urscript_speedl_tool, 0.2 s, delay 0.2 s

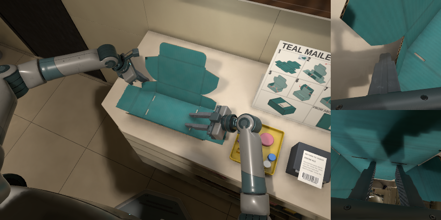R 30 915 402, -77 55 34, -40 0 -92, 40. L -166 889 599, 40 90 16, 41 -2 -91, 0. Base. Camera 934, -8 89 44, 100 9 0

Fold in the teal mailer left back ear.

speedl(in_tool([0.000, 0.000, 0.000, 0.00, 0.00, 0.00]), a=5) # right
rq_move(175) # right
speedl(in_tool([0.045, 0.140, 0.024, 0.00, 0.00, 0.00]), a=5) # left
rq_move(255) # left
set_base([0.000, 0.000, 0.00])
